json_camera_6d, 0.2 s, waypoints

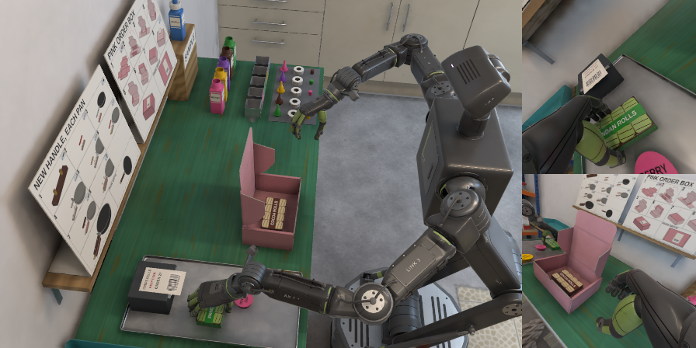R 153 -126 1767, -16 91 39, -95 -4 -31, 48, tips 15 15 124, 21 78 125, 4 79 125, -13 79 121, -28 81 109. L -135 366 1498, -8 70 71, 98 17 -6, 74, tips 15 -2 125, 21 -91 126, 4 -90 125, -13 -91 121, -28 -93 108. Base. Camera 2160, 2 -69 -72
{"right": {"position": [0.153, -0.126, 1.767], "rotation": [0.263, 0.419, -0.869, -0.951, -0.041, -0.307], "gripper": 0.048, "thumb": [0.015, 0.015, 0.124], "index": [0.021, 0.078, 0.125], "middle": [0.004, 0.079, 0.125], "ring": [-0.013, 0.079, 0.121], "little": [-0.028, 0.081, 0.109]}, "left": {"position": [-0.135, 0.366, 1.498], "rotation": [0.158, -0.698, 0.698, 0.984, 0.168, -0.055], "gripper": 0.074, "thumb": [0.015, -0.002, 0.125], "index": [0.021, -0.091, 0.126], "middle": [0.004, -0.090, 0.125], "ring": [-0.013, -0.091, 0.121], "little": [-0.028, -0.093, 0.108]}, "base": [0.000, 0.000, 0.000]}

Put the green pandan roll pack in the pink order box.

{"right": {"position": [0.153, -0.126, 1.767], "rotation": [0.263, 0.419, -0.869, -0.951, -0.041, -0.307], "gripper": 0.048, "thumb": [0.015, 0.016, 0.125], "index": [0.021, 0.078, 0.125], "middle": [0.004, 0.079, 0.125], "ring": [-0.013, 0.079, 0.121], "little": [-0.028, 0.080, 0.109]}, "left": {"position": [-0.135, 0.366, 1.498], "rotation": [0.158, -0.698, 0.698, 0.984, 0.168, -0.055], "gripper": 0.067, "thumb": [0.015, -0.004, 0.125], "index": [0.021, -0.087, 0.126], "middle": [0.004, -0.085, 0.125], "ring": [-0.013, -0.086, 0.121], "little": [-0.028, -0.089, 0.109]}, "base": [0.000, 0.000, 0.000]}
